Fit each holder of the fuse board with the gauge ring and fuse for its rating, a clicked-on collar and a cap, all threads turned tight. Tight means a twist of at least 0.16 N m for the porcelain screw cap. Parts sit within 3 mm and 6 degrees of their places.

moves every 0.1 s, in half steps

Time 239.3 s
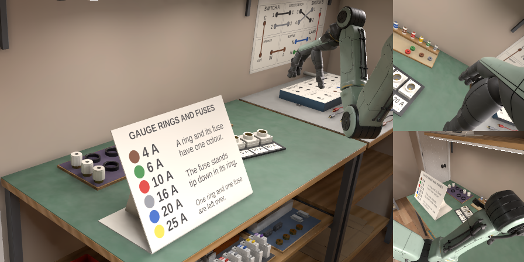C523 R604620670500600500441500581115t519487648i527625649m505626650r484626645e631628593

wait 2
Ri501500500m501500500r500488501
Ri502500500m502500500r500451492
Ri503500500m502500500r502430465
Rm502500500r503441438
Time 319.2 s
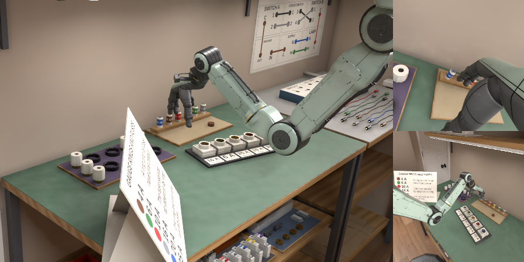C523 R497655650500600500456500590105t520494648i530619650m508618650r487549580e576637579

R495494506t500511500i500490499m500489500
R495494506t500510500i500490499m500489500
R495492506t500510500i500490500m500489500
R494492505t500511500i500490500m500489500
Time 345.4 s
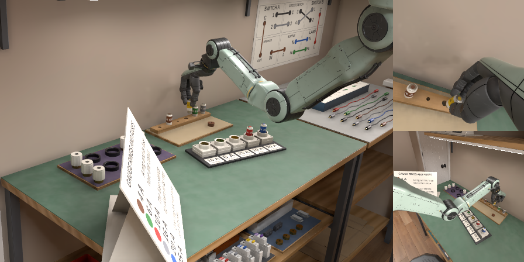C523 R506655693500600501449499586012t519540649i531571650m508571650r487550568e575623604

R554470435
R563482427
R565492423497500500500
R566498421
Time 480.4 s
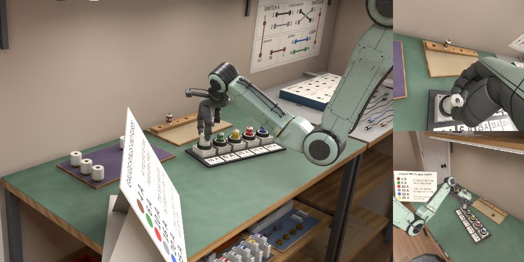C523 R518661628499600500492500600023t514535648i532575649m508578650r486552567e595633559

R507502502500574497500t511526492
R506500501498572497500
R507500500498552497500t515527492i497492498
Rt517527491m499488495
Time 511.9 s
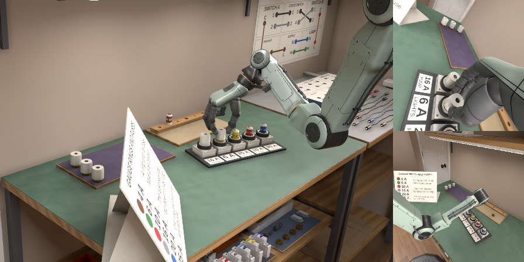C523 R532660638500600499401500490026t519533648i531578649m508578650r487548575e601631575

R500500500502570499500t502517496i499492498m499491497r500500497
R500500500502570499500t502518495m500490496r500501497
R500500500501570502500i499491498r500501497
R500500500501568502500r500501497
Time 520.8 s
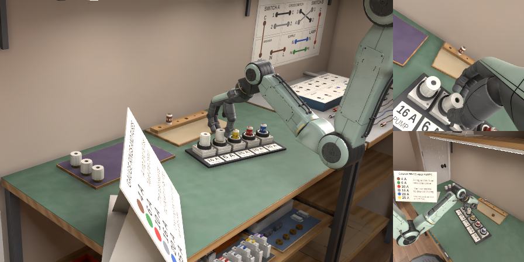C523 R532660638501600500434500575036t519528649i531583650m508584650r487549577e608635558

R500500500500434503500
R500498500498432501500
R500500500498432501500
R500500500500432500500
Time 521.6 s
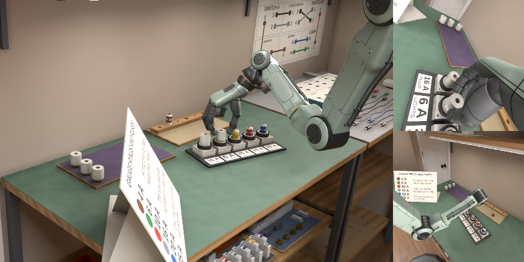C523 R532660637499600500402500480036t519528649i531583650m508584650r487548580e601630577

R501500502500458500500
hold
R500498500499498498500
hold
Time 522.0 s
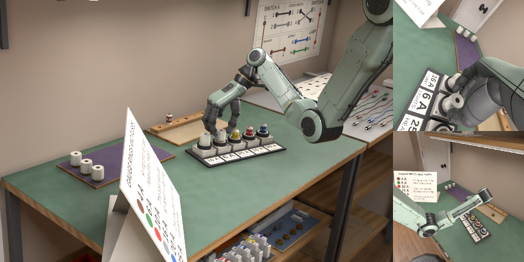C523 R532660638500600500408500462036t519528649i531583650m508584650r487548580e598628582

Rt500503499i500499500m500499500
Rt500506499i500496500m500496500
Rt500506500
R500500497500502500500t500500501i500496500m500496500
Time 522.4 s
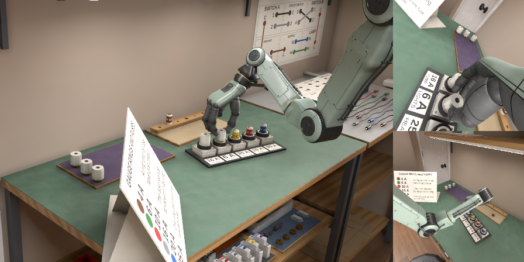C523 R532660638500600500408500462030t519532649i531580650m508581650r487548580e598628582

Rt500498500i500495500m500496500
R499502498500502500500m501500500
R500502500500506500500t501502499i499500500
R501500502500514500500t501510498i499498499m500497499r500501499
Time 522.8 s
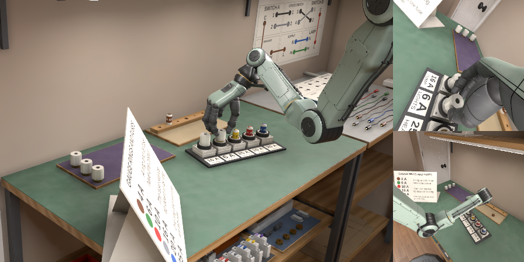C523 R532660637500600500407500464029t519530649i531577650m509579650r487548580e598628581

R501500502500524500500t502516497i499495498m499494498r500500496
R500500500500544500500t501513497
R500500500500564500500t501513497i499493498m500494498r500500496
R500500500501574502500t501514497m500493498r500500497
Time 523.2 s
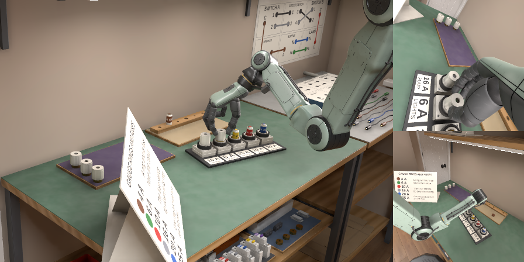C523 R532660637500600499400500497026t519533648i531578650m508579650r487548576e602632573

R500500500503574500500t501516496i498492498m500492497r500500497
R500500500502572499500t501518496i498491498r500501497
R498500501500570500500t501518495m499491496r500501497
R498500501501568502500r500501497
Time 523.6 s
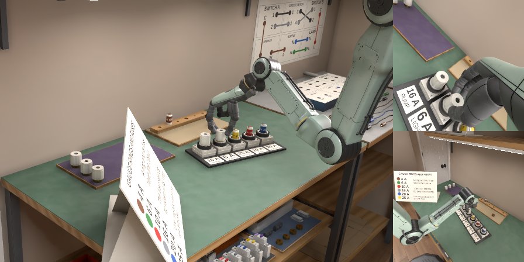C523 R532660637500600500414500551026t519533649i531578650m508578649r487549572e607635562

R501500502501566502500i499491497m500491497r500501497
R501500502500564500500
R501500502502564499500
R501500502502566499500r500502498
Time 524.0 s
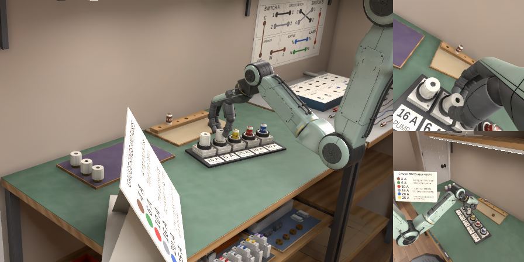C523 R532660637500600500449500586025t519533648i531577650m509578649r487550569e607635557

R501500502500566500500
R501500502500568500500
R501500502499570498500
R501498502499572498500
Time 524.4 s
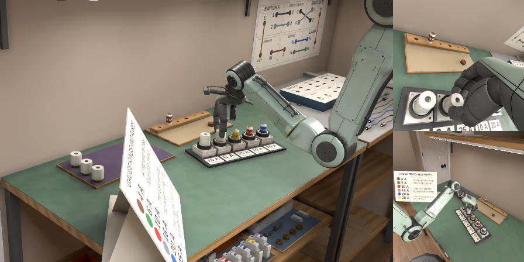C523 R532661637499600500499500600025t519533648i531577650m509578650r487552567e601634559

R501498502502576499500
R503498500502572499500
R503498500499546498500
R503498500499516498500
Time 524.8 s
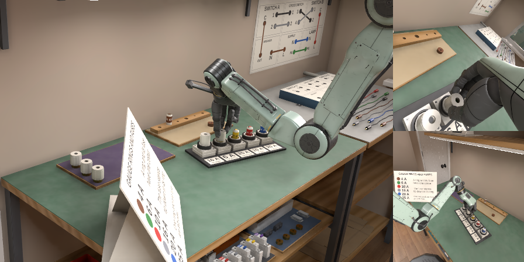C523 R532661637500600501544499590025t519533648i531577649m509578650r487552567e590631564

hold
hold
Rt500515496i499493498m499493497
R503498500500496500500t500506499i499497499m500497499
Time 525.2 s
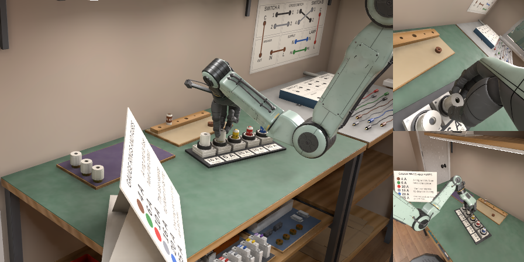C523 R532661638500600501547499588026t520533648i531577649m508578650r487552567e590631564

R503498500500492500500t500499500i500501500m500501500
R503498500500484500500
R503500500500462500500i500501500m500501500
R502500499498440501500t499500500i500501500m500501500
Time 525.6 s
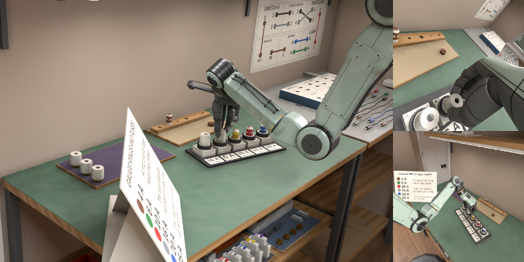C523 R532660638501600501533499594029t520531649i531579650m508579650r487552567e593632563

R500500500498432501500t499498500i500503500m500503500
R501500502500430500500t499497500i500503500m500503500
R500500500501430502500m500503500
R499500498501430502500t500499500r500499503
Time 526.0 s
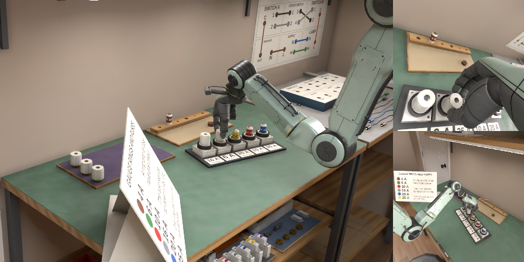C523 R532660638501600500482500598035t519528649i531582650m509582650r487552567e603635558

R499500498501430502500i500501500r500498506
R500500500500432503500r500499506
R500500500500434503500i499501500r500499507
R500498500500434503500r500499506
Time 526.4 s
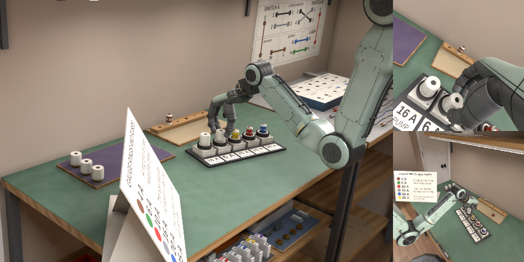C523 R532661638500600500435500576036t519528649i531583650m509583650r487550574e608635558

R500498500500432500500r500498505
R498498501500432500500r500499503
R500500500498432501500
R500500500498432501500
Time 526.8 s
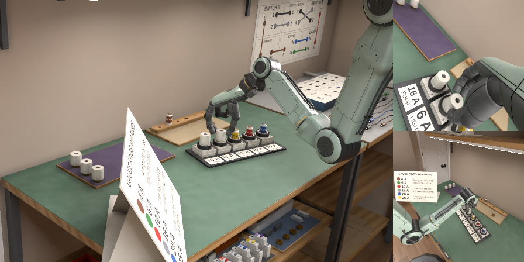C523 R532660637500600501408500540036t519528649i530583650m509583650r487549579e606634565

R500500500498432501500
R500500500498432501500
R500500500500432500500
R500498500499432498500
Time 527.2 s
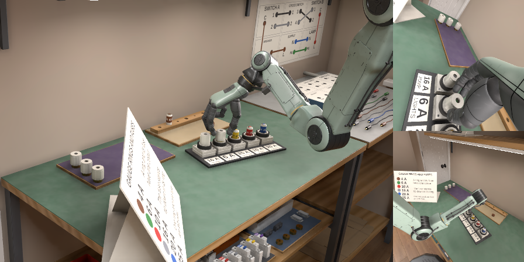C523 R532661637499600501402500481036t519528649i530583650m509583650r487549579e601631576

R500498500497454500500
hold
R500500500
hold
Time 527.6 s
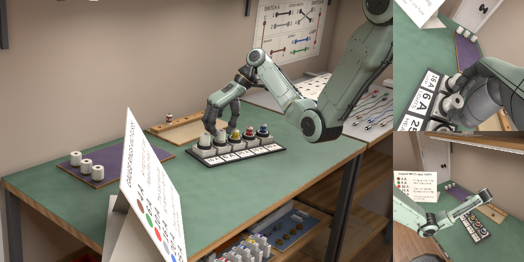C523 R532660637499600500408499462036t519528649i530583650m509583650r487549579e598628582

Rt500502500m500499500
Rt500505500i500496500m500496500
Rt500506500m500495500
Rt500505500i500496500m500495500
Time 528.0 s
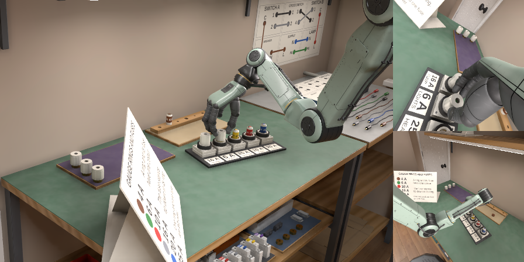C523 R532660638500600500407499462030t519531649i530580650m509580650r487549579e598628582

R500500500500502500500t500500499i500496500m500498500
Ri500496500m500500499
R500500500500504500500t500503499i500501500m500498499
R500500500500512500500t501511498i500498499m499495498r500500499
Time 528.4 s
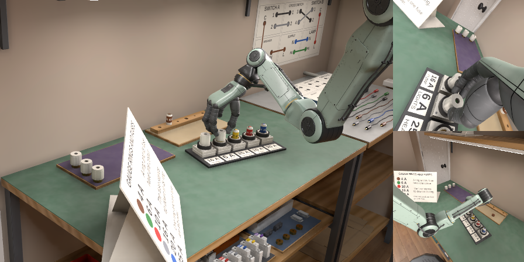C523 R532660637500600499407499464029t519531648i531578650m509580650r487549579e598628582

R502500499502524499500t501516497i499495498m499493498r500500496
R502500499502544499500
R499500498500562500500t502513497m500493498r500500496
R499500498501572502500t502515497i499493499m500492498r500500497
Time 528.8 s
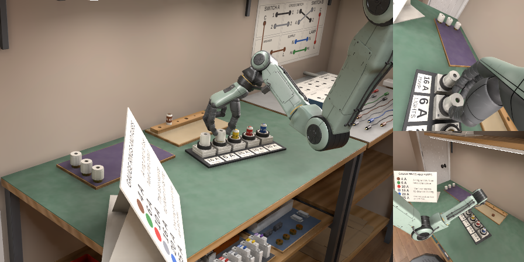C523 R532661638500600499400500495025t519534648i531578649m508578649r487549575e602632574

R500500500501574502500t503517496i499492498r500500497
R500500500500572500500t503519495m500491497r500501497
R500500500502570499500r500501497
R500500500502568499500r500501497
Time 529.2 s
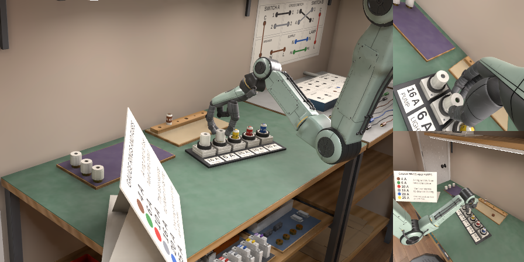C523 R532661637500600500413500549025t519534649i531578650m508578650r487550571e607635562

R500500500500566500500r500501497
R500500500501566502500
R500500500502564499500
R498500501502564499500t502518495i498491498r500501499
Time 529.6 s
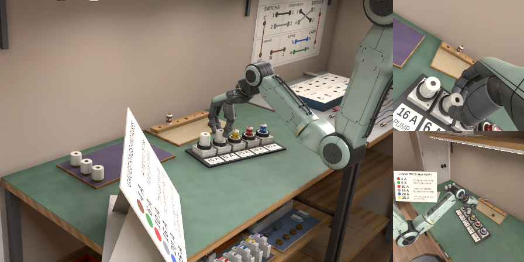C523 R532661637500600500448500585025t519534649i531578650m508578650r487551568e608635557

R500500503500566500500
R501500502500568500500
R501500502500572500500
R501500502499574498500
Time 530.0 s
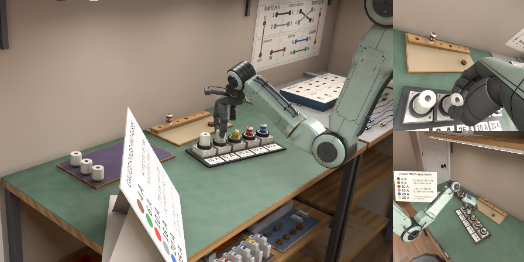C523 R532661637499600500498500600025t519534649i530578650m508578650r487551568e602634559

R501500502499574498500
R501500502499572498500
R503500500499550498500
hold
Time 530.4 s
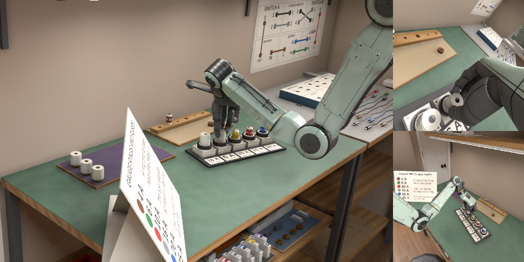C523 R532661637500600500546500589025t519534649i530578650m508578650r487551568e591631564

hold
Rt502516496i499493498m499493498
R503500500500498500500t500507499i500497499m500497499
R503500500500492500500t499500500i499500500m500501500
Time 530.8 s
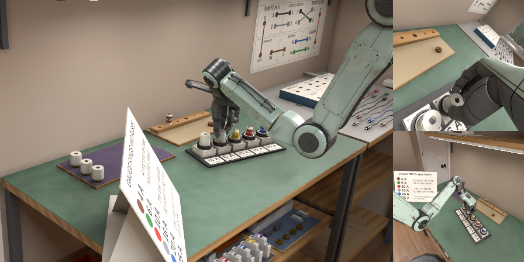C523 R532661637500600500547500588025t520534649i530578650m508578650r487551568e590631564

R503500500500484500500t500499500i500501500
R503500500500462500500m500501500
R501500502499440498500t499500500i500501500m500501500
R500500500500432500500t499499500i500502500m500503500
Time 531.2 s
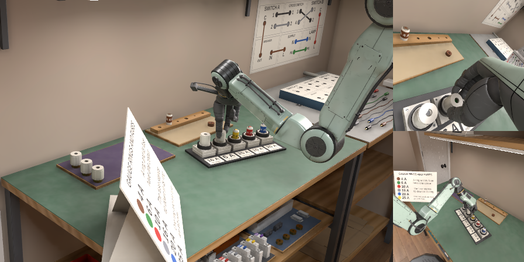C523 R532661638501600500521500598030t520531649i530580650m508579650r487551568e596633561

R500500500501430502500t499497499i500505500m500505500
R500500500501430502500t499496499i500504500m500504500
R500500500498430501500t500498500m500502500r500499503
R500500500498430501500r500498507
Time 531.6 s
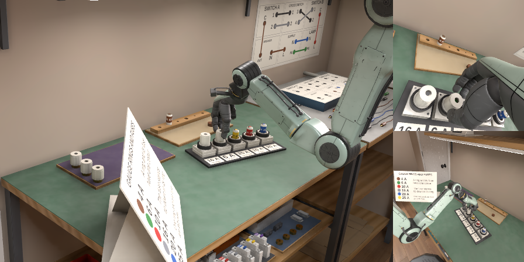C523 R532661638501600500469500595038t519527649i530584650m508584650r487551568e605635558

R500500500501432502500t500501500r500497508
R502500499501434502500r500498507
R500498500500434503500r500499505
R498498501500434503500
